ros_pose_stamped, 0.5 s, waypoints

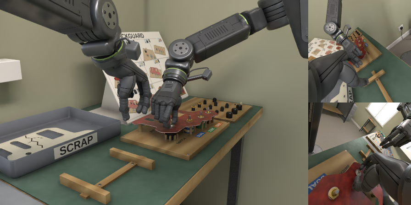R 434 42 29, -4 6 -100, -49 87 7, 11, tips 14 21 90, 15 54 92, 6 36 62, -8 34 55, -18 32 50. L 384 178 108, 0 0 -100, -38 92 0, 40, tips 13 -13 104, 20 -66 105, 6 -65 105, -8 -34 56, -18 -33 50. Base. Camera -68 461 273, 78 -57 -26, -59 -81 1
right_pose: {position: {x: 0.4344, y: 0.0422, z: 0.0289}, orientation: {x: 0.254, y: -0.967, z: -0.033, w: 0.010}}
right_gripper: {position: 0.0112}
right_thumb: {thumb_x: 0.0142, thumb_y: 0.0213, thumb_z: 0.0903}
right_index: {index_x: 0.0145, index_y: 0.0542, index_z: 0.0916}
right_middle: {middle_x: 0.0056, middle_y: 0.0361, middle_z: 0.0620}
right_ring: {ring_x: -0.0081, ring_y: 0.0339, ring_z: 0.0551}
right_little: {little_x: -0.0177, little_y: 0.0325, little_z: 0.0498}
left_pose: {position: {x: 0.3840, y: 0.1779, z: 0.1079}, orientation: {x: 0.195, y: -0.981, z: 0.000, w: 0.002}}
left_gripper: {position: 0.0398}
left_thumb: {thumb_x: 0.0128, thumb_y: -0.0131, thumb_z: 0.1043}
left_index: {index_x: 0.0196, index_y: -0.0657, index_z: 0.1052}
left_middle: {middle_x: 0.0055, middle_y: -0.0653, middle_z: 0.1049}
left_ring: {ring_x: -0.0079, ring_y: -0.0339, ring_z: 0.0556}
left_little: {little_x: -0.0177, little_y: -0.0326, little_z: 0.0500}
base: {forward: 0.0000, left: 0.0000, turn_left: 0.000}

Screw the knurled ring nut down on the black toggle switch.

right_pose: {position: {x: 0.4332, y: 0.0425, z: 0.0295}, orientation: {x: 0.296, y: -0.954, z: -0.037, w: 0.011}}
right_gripper: {position: 0.0087}
right_thumb: {thumb_x: 0.0141, thumb_y: 0.0214, thumb_z: 0.0903}
right_index: {index_x: 0.0153, index_y: 0.0493, index_z: 0.0909}
right_middle: {middle_x: 0.0056, middle_y: 0.0362, middle_z: 0.0614}
right_ring: {ring_x: -0.0081, ring_y: 0.0341, ring_z: 0.0551}
right_little: {little_x: -0.0174, little_y: 0.0323, little_z: 0.0501}
left_pose: {position: {x: 0.3836, y: 0.1781, z: 0.1085}, orientation: {x: 0.187, y: -0.982, z: -0.001, w: 0.001}}
left_gripper: {position: 0.0394}
left_thumb: {thumb_x: 0.0130, thumb_y: -0.0128, thumb_z: 0.1043}
left_index: {index_x: 0.0196, index_y: -0.0651, index_z: 0.1052}
left_middle: {middle_x: 0.0050, middle_y: -0.0661, middle_z: 0.1049}
left_ring: {ring_x: -0.0087, ring_y: -0.0337, ring_z: 0.0549}
left_little: {little_x: -0.0175, little_y: -0.0326, little_z: 0.0501}
base: {forward: 0.0005, left: -0.0003, turn_left: 0.001}
